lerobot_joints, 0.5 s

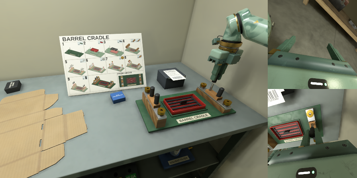R joints 128 55 -105 59 -124 125 -41, 591 -490 979, -1 0 -100, 2 -100 0, 17. L joints 0 24 -46 32 78 -77 43, -113 357 383, -86 -8 -51, -27 91 31, 110. Torso joints 188. Base. Head -14 34. Camera 222 -22 1238, 80 -20 -56, -25 -97 0
{"right_j1.pos": 128.0, "right_j2.pos": 54.5, "right_j3.pos": -104.8, "right_j4.pos": 59.0, "right_j5.pos": -124.3, "right_j6.pos": 124.5, "right_j7.pos": -41.1, "right_grip.pos": 15, "left_j1.pos": -0.3, "left_j2.pos": 24.5, "left_j3.pos": -46.4, "left_j4.pos": 32.3, "left_j5.pos": 77.6, "left_j6.pos": -76.7, "left_j7.pos": 43.3, "left_grip.pos": 100, "t1.pos": 188.3, "forward.pos": 0.0, "left.pos": 0.0, "turn_left.pos": 0.0, "pan.pos": -14.2, "tilt.pos": 34.3}

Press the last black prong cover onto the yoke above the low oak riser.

{"right_j1.pos": 126.1, "right_j2.pos": 55.1, "right_j3.pos": -104.0, "right_j4.pos": 60.0, "right_j5.pos": -123.7, "right_j6.pos": 122.6, "right_j7.pos": -39.5, "right_grip.pos": 0, "left_j1.pos": -0.3, "left_j2.pos": 24.5, "left_j3.pos": -46.4, "left_j4.pos": 32.3, "left_j5.pos": 77.6, "left_j6.pos": -76.7, "left_j7.pos": 43.3, "left_grip.pos": 100, "t1.pos": 188.2, "forward.pos": 0.0, "left.pos": -0.1, "turn_left.pos": 0.0, "pan.pos": -14.2, "tilt.pos": 34.3}
